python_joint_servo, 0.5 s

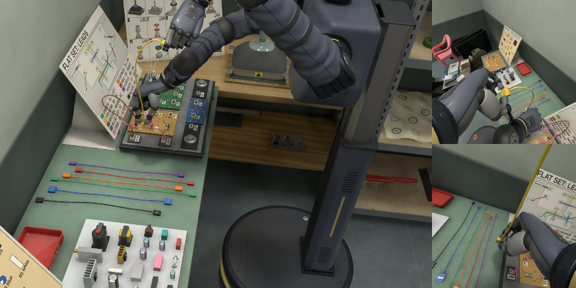R joints 57 8 -74 93 20 -81 92, 555 101 953, 8 32 -94, 99 -16 3, 0, tips 15 36 124, 17 54 125, 7 44 68, -10 40 60, -21 39 55. L joints 139 17 -117 111 -79 100 -8, 482 122 1222, 42 -4 -91, -7 -100 1, 8, tips 18 -32 106, 17 -65 107, 6 -45 62, -10 -42 56, -22 -42 51. Torso joints 756. Base. Camera 308 1279 1899, 1 -76 -65, -99 -8 7
right.servo_j([0.998, 0.146, -1.292, 1.628, 0.344, -1.411, 1.608])
right.gripper.move(0.000)
right.move_thumb(0.015, 0.036, 0.124)
right.move_index(0.017, 0.054, 0.125)
right.move_middle(0.007, 0.044, 0.068)
right.move_ring(-0.010, 0.040, 0.060)
right.move_little(-0.021, 0.039, 0.055)
left.servo_j([2.419, 0.304, -2.034, 1.944, -1.376, 1.737, -0.136])
left.gripper.move(0.008)
left.move_thumb(0.018, -0.032, 0.106)
left.move_index(0.017, -0.065, 0.107)
left.move_middle(0.006, -0.045, 0.062)
left.move_ring(-0.010, -0.042, 0.056)
left.move_little(-0.022, -0.042, 0.051)
torso.move(0.756)
base.move(0.000, 0.000, 0.000)

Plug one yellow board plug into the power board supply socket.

right.servo_j([0.960, 0.501, -1.233, 1.873, 0.473, -1.304, 1.520])
right.move_thumb(0.016, 0.047, 0.120)
right.move_index(0.018, 0.044, 0.121)
right.move_middle(0.007, 0.045, 0.063)
right.move_ring(-0.010, 0.041, 0.057)
right.move_little(-0.021, 0.040, 0.052)
left.servo_j([2.213, 0.395, -2.094, 2.019, -1.728, 1.388, -0.377])
left.gripper.move(0.000)
left.move_thumb(0.018, -0.037, 0.104)
left.move_index(0.018, -0.060, 0.105)
left.move_middle(0.006, -0.045, 0.063)
left.move_ring(-0.011, -0.043, 0.056)
